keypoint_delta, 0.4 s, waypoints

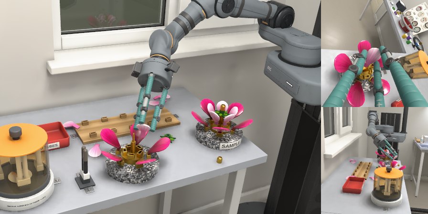R -2 588 998, -15 52 -84, -20 -85 -49, 38. Base. Camera 746, 3 47 88, 100 -7 0

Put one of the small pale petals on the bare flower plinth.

R468541483499467477499487500
